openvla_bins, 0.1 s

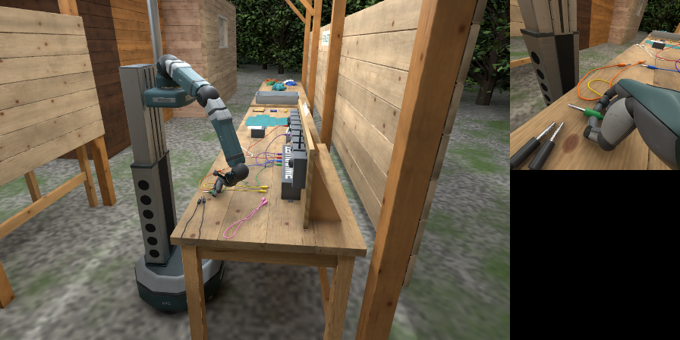R -204 119 1426, -56 79 27, -11 -39 92, 2, tips 18 34 106, 18 58 107, 7 45 64. Base. Camera 1509, 1 -92 -39

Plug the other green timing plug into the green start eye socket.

128 122 125 128 128 128 0 128 130 127 128 127 128 128 128 128 128 128 128
